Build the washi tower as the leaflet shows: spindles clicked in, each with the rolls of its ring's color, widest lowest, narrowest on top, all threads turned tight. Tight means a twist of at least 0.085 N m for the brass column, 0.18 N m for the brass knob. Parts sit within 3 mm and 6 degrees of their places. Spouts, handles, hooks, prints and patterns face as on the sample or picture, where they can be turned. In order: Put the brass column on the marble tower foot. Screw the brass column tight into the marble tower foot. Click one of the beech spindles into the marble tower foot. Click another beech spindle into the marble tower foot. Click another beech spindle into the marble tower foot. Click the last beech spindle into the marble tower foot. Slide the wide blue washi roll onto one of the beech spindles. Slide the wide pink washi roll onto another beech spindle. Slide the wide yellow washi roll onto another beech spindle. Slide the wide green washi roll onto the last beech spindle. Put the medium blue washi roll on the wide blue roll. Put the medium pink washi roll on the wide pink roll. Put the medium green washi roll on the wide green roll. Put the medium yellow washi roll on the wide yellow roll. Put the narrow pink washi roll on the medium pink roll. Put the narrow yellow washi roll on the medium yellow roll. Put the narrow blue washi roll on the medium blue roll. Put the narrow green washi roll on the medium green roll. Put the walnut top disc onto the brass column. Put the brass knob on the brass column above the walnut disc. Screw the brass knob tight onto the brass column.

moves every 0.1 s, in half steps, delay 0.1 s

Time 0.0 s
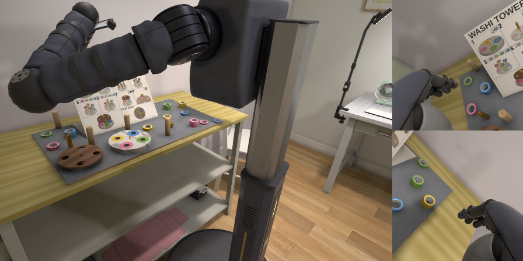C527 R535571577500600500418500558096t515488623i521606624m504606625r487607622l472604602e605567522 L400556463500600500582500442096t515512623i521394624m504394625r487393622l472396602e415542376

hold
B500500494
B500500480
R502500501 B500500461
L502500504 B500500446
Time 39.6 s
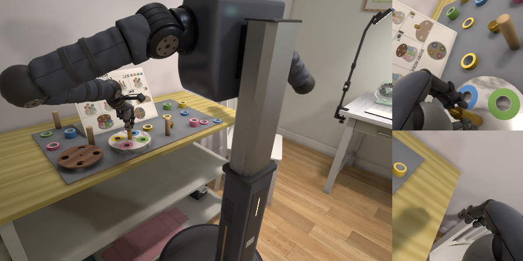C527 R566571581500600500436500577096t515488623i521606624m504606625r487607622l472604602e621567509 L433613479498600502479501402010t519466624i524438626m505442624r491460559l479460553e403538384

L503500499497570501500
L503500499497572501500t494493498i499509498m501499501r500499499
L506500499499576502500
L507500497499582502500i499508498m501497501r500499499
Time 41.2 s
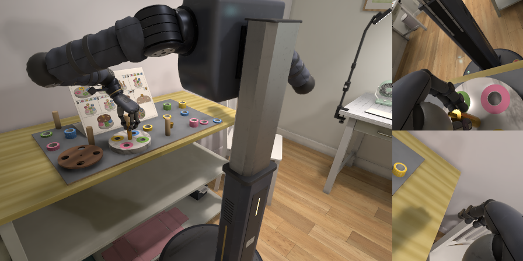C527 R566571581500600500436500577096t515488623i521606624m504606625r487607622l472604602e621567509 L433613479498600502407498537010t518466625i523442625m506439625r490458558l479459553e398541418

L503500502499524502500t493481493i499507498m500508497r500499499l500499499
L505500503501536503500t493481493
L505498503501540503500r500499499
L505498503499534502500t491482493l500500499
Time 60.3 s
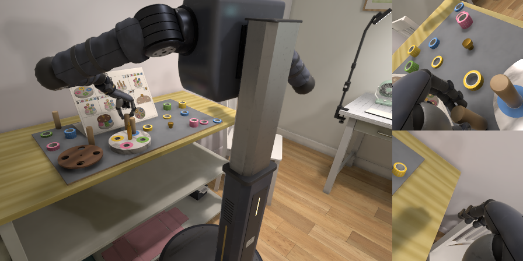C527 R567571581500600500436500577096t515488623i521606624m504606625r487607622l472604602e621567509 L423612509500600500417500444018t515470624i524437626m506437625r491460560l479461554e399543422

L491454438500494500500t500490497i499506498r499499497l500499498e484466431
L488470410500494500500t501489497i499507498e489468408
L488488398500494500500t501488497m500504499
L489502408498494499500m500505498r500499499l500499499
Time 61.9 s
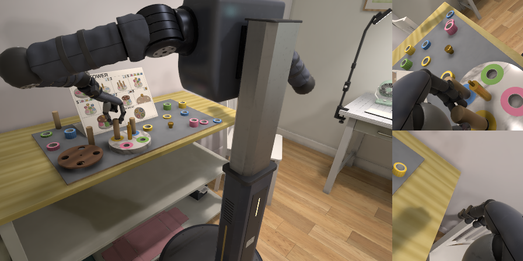C527 R567571581500600500436500577096t515488623i521606624m504606625r487607622l472604602e621567509 L420608480501600499422500438018t515470624i524437626m506437625r490458556l478458551e399535394

L500514500
L501512498
L500510500
L500506500
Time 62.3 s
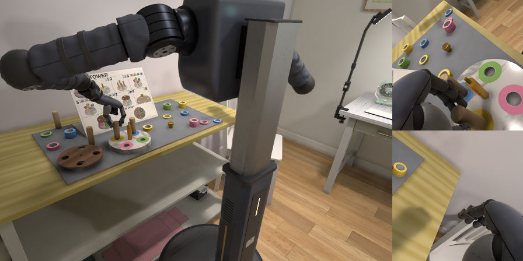C527 R567571581500600500436500577096t515488623i521606624m504606625r487607622l472604602e621567509 L420611480501600499422500438018t515470624i524437626m506437625r490458556l478458551e399536394

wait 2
L500504500t503479493i498512496m499508497r500500501l500500501
L500506500t504468487i497517494m499514494
L500508500t505466485i497519493m499515493
L498512499r500499499
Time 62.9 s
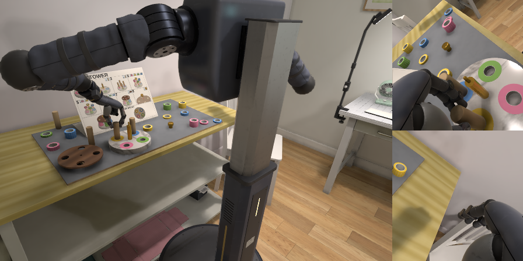C527 R567571581500600500436500577096t515488623i521606624m504606625r487607622l472604602e621567509 L420611480501600499422500438016t515469624i524437625m506438625r490458557l478458551e399536394

L499518497
L501524498l500500499
L499526497
L498530496
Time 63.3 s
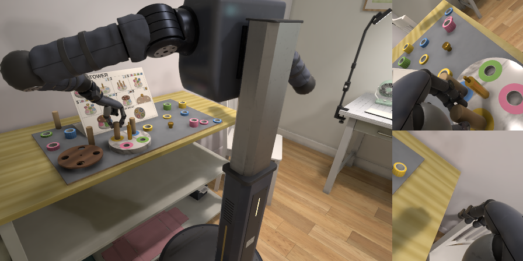C527 R567571581500600500436500577096t515488623i521606624m504606625r487607622l472604602e621567509 L420612481501600500422501437015t515468624i524437625m506438624r490457556l478458551e399537395

hold
hold
hold
L499514497
L499502497
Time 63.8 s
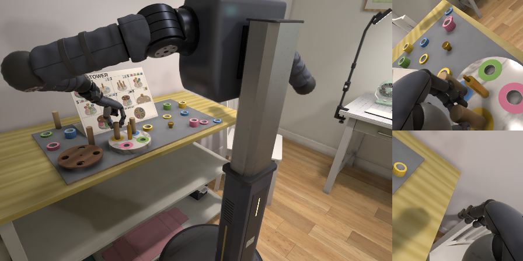C527 R567571580500600500436500577096t515488623i521606624m504606625r487607622l472604602e621567509 L419612480501600500422501437015t515469624i525438625m506439624r490457556l478458551e399537395

L501498498
L501496498
L501496498
hold
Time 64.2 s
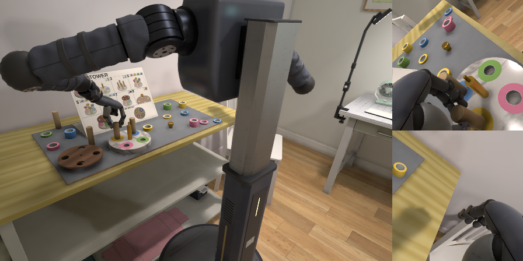C527 R567571581500600500436500577096t515488623i521606624m504606625r487607622l472604602e621567510 L419612480502600499422500438016t515469624i525437625m506439625r490457556l478458551e399537394

hold
Lt503474490i497514495m500512495
Lt501491498i499505499m500504499
Lt500501500i500499500m500499500
L501494498t500502500i500498500m500498500
L501480498t500502500i500497500m500497500
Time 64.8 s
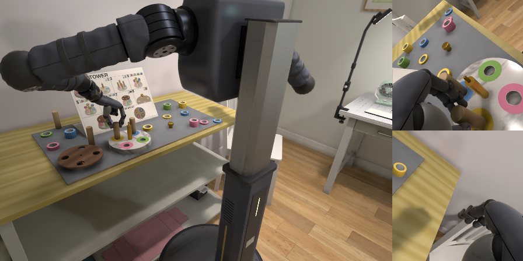C527 R567571581500600500436500577096t515488623i521606624m504606625r487607622l472604602e621567509 L419611480501600499422500438019t515471624i525436626m505437625r490457556l478458551e399536394

L498464499t500499500i500500499m500500499
L490450496t500504500i500496500m500496500r500501501l500500501e495474492
L477444495500502500500t500508500i500492500m500491500r500502504l501501504
L451458488500504500500r500501503l500501503
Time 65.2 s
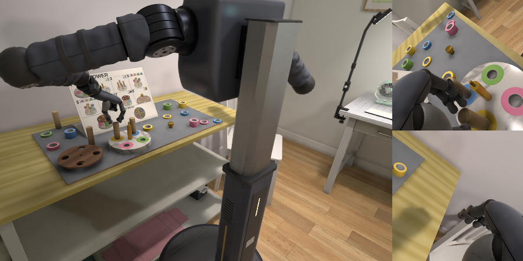C527 R567571581500600500436500577096t515488623i521606624m504606625r487607622l472604602e621567509 L418603480501600499422500438025t515473624i524433625m506434625r490458556l478458551e399532392

L427478481500506500500i499496500m501495500r500501506l501502505
L415496478502506501500r500501505l500500503
L417508479502506501500r500500504l500500503
L433522482r500500502l500500502
